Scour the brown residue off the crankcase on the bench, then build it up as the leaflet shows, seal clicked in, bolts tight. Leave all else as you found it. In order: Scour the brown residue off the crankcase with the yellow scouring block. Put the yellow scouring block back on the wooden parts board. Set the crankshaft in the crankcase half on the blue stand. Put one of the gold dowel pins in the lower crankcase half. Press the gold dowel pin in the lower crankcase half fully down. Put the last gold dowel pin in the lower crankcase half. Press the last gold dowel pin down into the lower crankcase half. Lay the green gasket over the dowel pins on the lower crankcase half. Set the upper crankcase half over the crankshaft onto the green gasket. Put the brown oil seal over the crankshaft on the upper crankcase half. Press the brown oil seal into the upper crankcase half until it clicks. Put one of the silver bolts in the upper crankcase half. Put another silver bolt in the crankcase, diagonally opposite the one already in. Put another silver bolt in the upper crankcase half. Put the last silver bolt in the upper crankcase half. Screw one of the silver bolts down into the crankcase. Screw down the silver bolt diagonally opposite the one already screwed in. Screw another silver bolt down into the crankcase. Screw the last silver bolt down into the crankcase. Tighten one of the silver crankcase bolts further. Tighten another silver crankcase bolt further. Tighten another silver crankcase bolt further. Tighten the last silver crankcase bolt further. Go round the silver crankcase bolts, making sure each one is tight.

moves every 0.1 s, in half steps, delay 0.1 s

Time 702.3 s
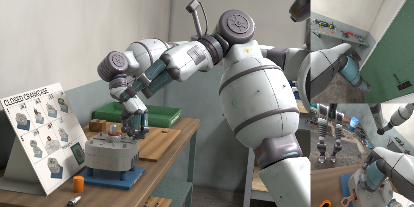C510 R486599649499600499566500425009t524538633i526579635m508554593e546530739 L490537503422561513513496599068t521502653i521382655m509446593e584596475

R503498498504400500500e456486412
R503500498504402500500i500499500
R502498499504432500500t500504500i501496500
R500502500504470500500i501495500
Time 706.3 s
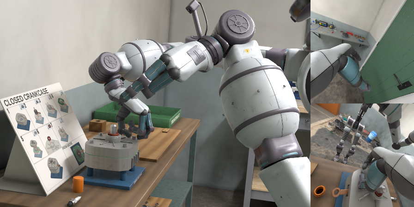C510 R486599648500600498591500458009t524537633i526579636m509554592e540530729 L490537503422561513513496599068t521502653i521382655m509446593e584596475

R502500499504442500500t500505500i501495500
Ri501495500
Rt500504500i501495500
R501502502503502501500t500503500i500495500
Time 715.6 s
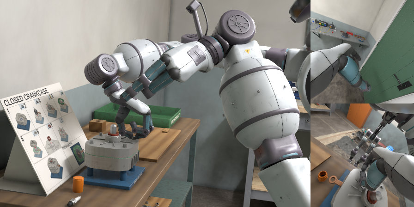C510 R486599648500600501598500481000t524544634i527571636m509554593e537529721 L490537503422561513514496599068t521502653i521382655m509446593e584596475

R496500505498618501500t502511494i503487494m500499496e552502597
R496500505498620501500t502513493i503486492e567490607
R497500504497620502500i502485492m500500496e569484604
R498500505497614502500t502513494m500500496e570474594
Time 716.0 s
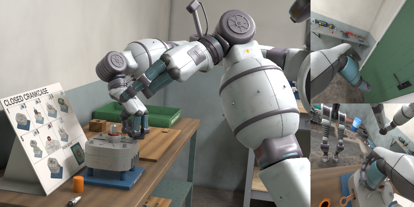C510 R485599648500600503554502416000t524545632i530570636m509554589e546529738 L490537503422561513514496599068t521502653i521382655m509446593e584596475

R500500504497606502500m500500496e566460578
R502500503497594502500i502485491m500500496e557444557
R502502503497580502500
R501502502497568502500m500500496e533428518 Le500498500
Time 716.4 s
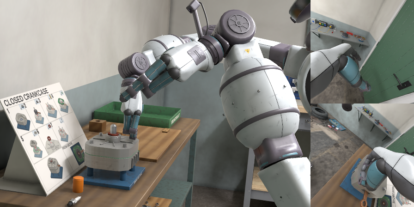C510 R485599649500600502486502401000t524545632i527569636m509554584e558520753 L490537503422561513514496599068t521502653i521382655m509446593e583596475

R501502502498564501500
R503502501498548501500m500500497
R502502499
R502502499500506500500m500501498
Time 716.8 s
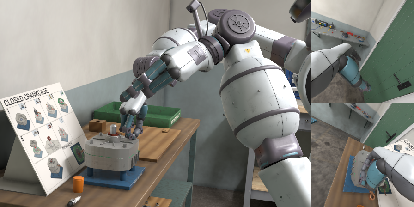C510 R485599650500600500450500414000t524545632i527569636m509554580e563505754 L490537503422561513514496599068t521502653i521382655m509446593e583596475

hold
hold
Rt501509496i502489494m500501500
Rt500503499i500497498m500500501
R499502498500502500500t500499500i500501500
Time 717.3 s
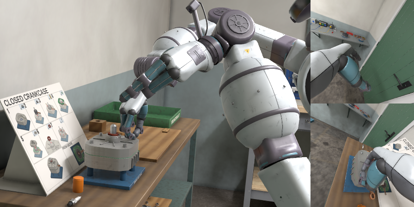C510 R485599650500600500449500414000t524545632i527569636m509555579e563504754 L490537503422561513514496599068t521502653i521382655m509446593e583596475

Rm500499500
R499502498501502502500t500499500i500502500
R500502500501498502500t500499500
R502500499500478500500t500496500i499504500e496536509
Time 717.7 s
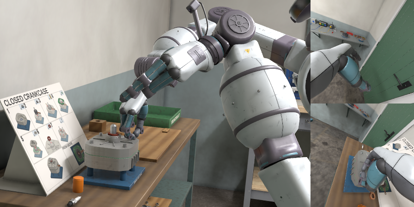C510 R485599649500600501448500415000t524544632i527571636m509555579e563503754 L490537503422561513514496599068t521502653i521382655m509446593e584596475

R499502498500454500500t501492501i499508500m500500505
R499502498499440498500t500492501m500500507e480586504
R497502499499430498500t500497501m500499509
R498498497500420500500t500501500m500500508e462570473
